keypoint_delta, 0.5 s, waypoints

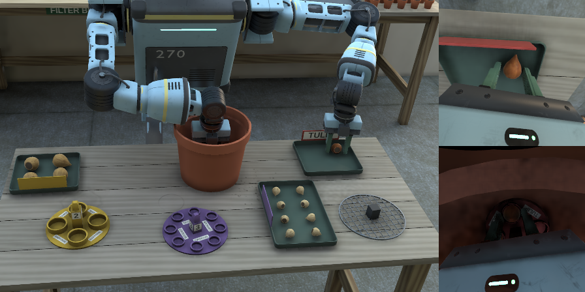R 19 977 1347, -3 98 20, 99 0 15, 38. L 438 998 1431, -1 100 -1, 100 1 -4, 46. Base. Camera 1780, 3 58 82, 100 -5 0

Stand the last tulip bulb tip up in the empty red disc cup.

R500493500496499499505499500 L500493500484500500512500498
